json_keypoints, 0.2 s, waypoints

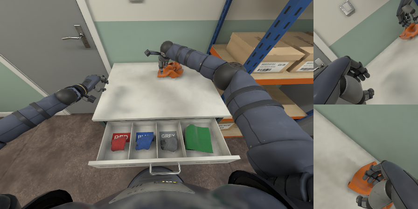R 769 -94 879, 5 0 -100, 100 -2 5, 40, tips 15 19 125, 22 74 125, 4 75 125, -12 75 121, -27 77 109. L 636 266 875, 53 -21 -82, -76 31 -58, 27, tips 15 -26 125, 21 -67 126, 4 -68 125, -12 -68 121, -27 -70 109. Base. Head -5 52. Camera 125 -6 1309, 61 -5 -79, -9 -100 0
{"right": {"points": [763.4, -94.1, 999.2, 739.0, -93.2, 878.0, 798.8, -94.7, 880.7], "thumb": [15.1, 19.4, 124.5], "index": [21.5, 73.8, 125.1], "middle": [3.7, 74.6, 125.3], "ring": [-12.3, 74.8, 121.3], "little": [-27.4, 76.9, 109.3]}, "left": {"points": [572.0, 291.8, 973.5, 618.5, 273.4, 861.9, 653.7, 258.9, 888.7], "thumb": [15.0, -25.9, 124.5], "index": [21.0, -67.3, 125.6], "middle": [4.4, -67.8, 125.2], "ring": [-12.3, -68.0, 121.3], "little": [-27.2, -69.7, 108.9]}, "base": [0.0, 0.0, 0.000], "head": [-0.088, 0.907]}

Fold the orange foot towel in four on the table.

{"right": {"points": [783.4, -92.0, 981.2, 758.9, -90.5, 860.0, 818.7, -93.5, 862.7], "thumb": [15.2, 19.1, 124.5], "middle": [3.7, 74.6, 125.2], "little": [-27.3, 77.1, 109.2]}, "left": {"points": [573.2, 291.9, 973.3, 618.9, 273.7, 861.3, 654.8, 259.2, 888.2], "thumb": [15.0, -24.5, 124.4], "index": [21.1, -67.2, 125.6], "middle": [4.5, -67.7, 125.2], "ring": [-12.5, -68.9, 122.8], "little": [-27.4, -69.6, 109.2]}, "base": [0.1, 0.0, 0.001], "head": [-0.086, 0.907]}
